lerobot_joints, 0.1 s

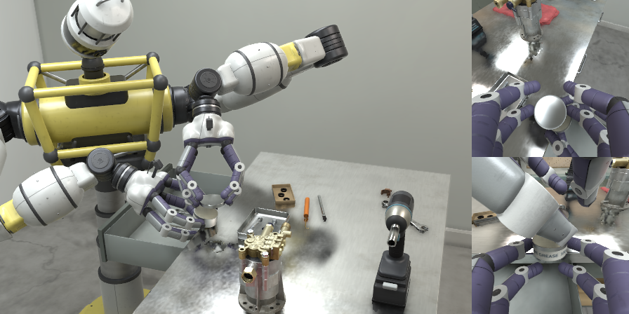R joints 69 13 -73 122 -149 63 -42, 591 263 152, 48 77 -42, 85 -53 0, 65, tips 29 -45 235, 29 45 235, -29 30 231, -29 -29 231. L joints -38 124 62 137 -101 68 -14, 631 297 250, 66 -8 -74, -12 -99 0, 47, tips 29 39 232, 29 -33 231, -29 -47 234, -29 48 234. Torso joints 445. Camera 2104 71 1045, -89 18 -41, 21 98 -3
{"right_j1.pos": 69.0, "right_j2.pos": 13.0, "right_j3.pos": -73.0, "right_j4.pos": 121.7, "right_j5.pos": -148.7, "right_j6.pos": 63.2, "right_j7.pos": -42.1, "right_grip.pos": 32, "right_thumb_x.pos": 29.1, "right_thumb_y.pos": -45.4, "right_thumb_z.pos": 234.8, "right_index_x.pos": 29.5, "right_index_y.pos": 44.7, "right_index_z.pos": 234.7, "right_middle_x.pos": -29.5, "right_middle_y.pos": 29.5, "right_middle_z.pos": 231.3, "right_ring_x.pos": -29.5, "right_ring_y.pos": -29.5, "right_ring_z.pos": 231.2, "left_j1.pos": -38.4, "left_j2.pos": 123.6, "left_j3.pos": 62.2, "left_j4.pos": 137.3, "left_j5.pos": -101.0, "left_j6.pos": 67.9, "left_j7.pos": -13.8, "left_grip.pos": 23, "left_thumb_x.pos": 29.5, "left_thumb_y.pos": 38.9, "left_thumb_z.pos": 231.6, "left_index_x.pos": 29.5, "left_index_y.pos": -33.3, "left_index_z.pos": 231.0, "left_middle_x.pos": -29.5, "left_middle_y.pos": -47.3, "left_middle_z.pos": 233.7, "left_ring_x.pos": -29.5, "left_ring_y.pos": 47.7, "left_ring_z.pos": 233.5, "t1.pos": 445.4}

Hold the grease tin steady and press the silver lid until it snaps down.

{"right_j1.pos": 68.7, "right_j2.pos": 13.2, "right_j3.pos": -73.2, "right_j4.pos": 121.8, "right_j5.pos": -148.9, "right_j6.pos": 63.0, "right_j7.pos": -42.1, "right_grip.pos": 25, "right_thumb_x.pos": 29.3, "right_thumb_y.pos": -33.5, "right_thumb_z.pos": 231.6, "right_index_x.pos": 29.5, "right_index_y.pos": 28.0, "right_index_z.pos": 230.9, "right_middle_x.pos": -29.5, "right_middle_y.pos": 29.6, "right_middle_z.pos": 231.2, "right_ring_x.pos": -29.5, "right_ring_y.pos": -29.6, "right_ring_z.pos": 231.2, "left_j1.pos": -39.0, "left_j2.pos": 123.9, "left_j3.pos": 61.3, "left_j4.pos": 138.1, "left_j5.pos": -102.8, "left_j6.pos": 67.7, "left_j7.pos": -11.8, "left_grip.pos": 23, "left_thumb_x.pos": 29.5, "left_thumb_y.pos": 38.4, "left_thumb_z.pos": 231.6, "left_index_x.pos": 29.5, "left_index_y.pos": -33.0, "left_index_z.pos": 230.8, "left_middle_x.pos": -29.5, "left_middle_y.pos": -32.5, "left_middle_z.pos": 230.7, "left_ring_x.pos": -29.5, "left_ring_y.pos": 32.9, "left_ring_z.pos": 230.5, "t1.pos": 445.5}
